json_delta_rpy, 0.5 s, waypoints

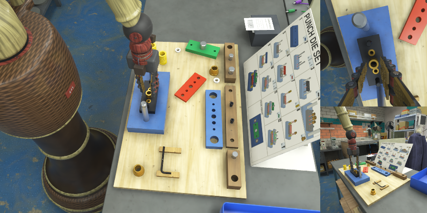R 464 81 970, 1 0 -100, 100 0 1, 31. Base. Camera 713 -472 1774, -19 51 -84, 96 28 -5

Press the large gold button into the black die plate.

{"arm": {"position": {"x": -0.2, "y": 0.0, "z": -0.3}, "rotation": {"roll": 0.2, "pitch": 0.4, "yaw": 0.0}, "grip": 0.12}, "base": {"forward": 0.6, "left": -0.3, "turn_left": 0.0}}
